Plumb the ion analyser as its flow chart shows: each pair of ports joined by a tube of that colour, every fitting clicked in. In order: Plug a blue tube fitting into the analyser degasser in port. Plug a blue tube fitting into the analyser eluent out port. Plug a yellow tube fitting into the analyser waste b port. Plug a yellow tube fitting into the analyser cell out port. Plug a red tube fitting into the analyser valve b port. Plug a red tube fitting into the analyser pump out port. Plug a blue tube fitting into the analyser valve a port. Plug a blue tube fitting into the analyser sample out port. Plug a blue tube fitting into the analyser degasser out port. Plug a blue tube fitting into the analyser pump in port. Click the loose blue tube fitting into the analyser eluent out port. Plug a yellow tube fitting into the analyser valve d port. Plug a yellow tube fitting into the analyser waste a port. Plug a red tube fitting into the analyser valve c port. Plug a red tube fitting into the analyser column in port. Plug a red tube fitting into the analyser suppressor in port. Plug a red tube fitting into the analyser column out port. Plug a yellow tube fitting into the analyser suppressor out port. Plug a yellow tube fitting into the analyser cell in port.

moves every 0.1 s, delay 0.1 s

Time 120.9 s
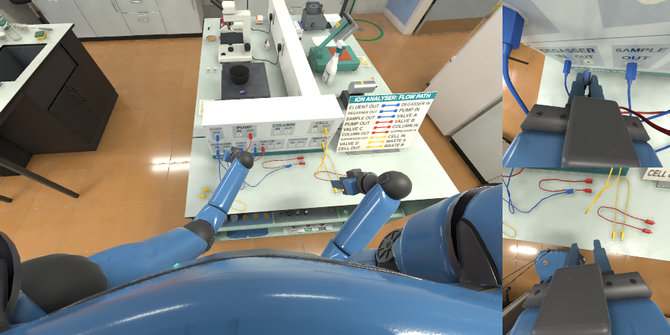C560 R582662328482587546593500537029e550651246 L469694381460571558590544508014e460644274

L500499505
L499499510499501500500
L499500512500501500500
L499500513502501500500
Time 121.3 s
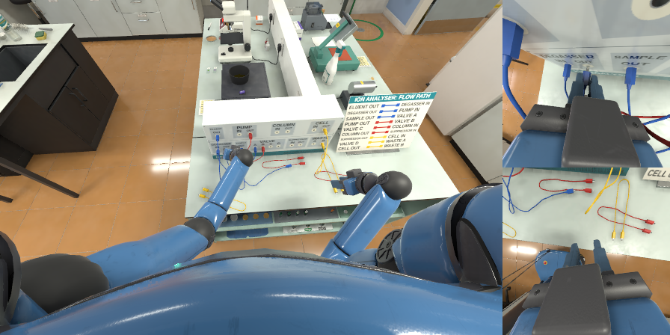C560 R582662328482587546593500537029e550651246 L469694383461571558590544507014e460643276

L499500515504502500500
L499500518506503500500
L500498517504502500500
L500497515500500500500
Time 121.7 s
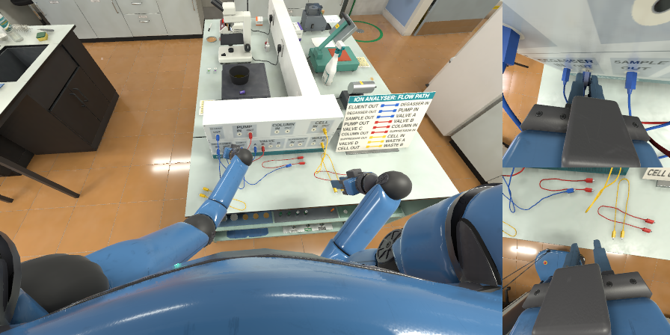C560 R582661329482587546593500537029e550651248 L469695387461570560589544507014e461642281

L501497509499500499500
L501497503500500499500
L501497502
hold
